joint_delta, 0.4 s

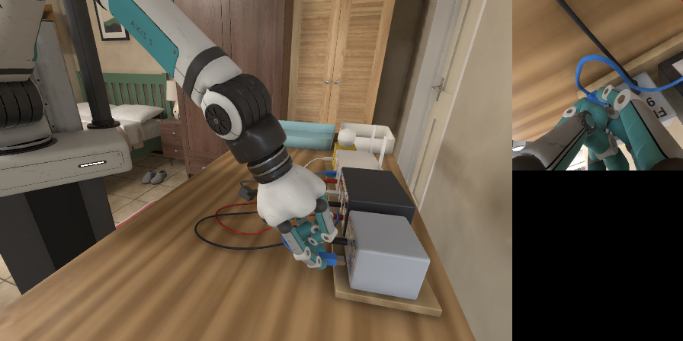R joints -32 37 94 21 20 -33, 640 399 893, 36 37 -86, 58 63 51, 25, tips 0 32 89, 11 -3 149, -3 -12 124, 9 -14 106, -15 -5 150. Torso joints 620. Base. Camera 833 140 1162, -75 52 -40, 57 82 1

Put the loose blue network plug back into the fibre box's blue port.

R499509486494505507507t500496511i486501493m490494484r504497486l512501494 B500500500
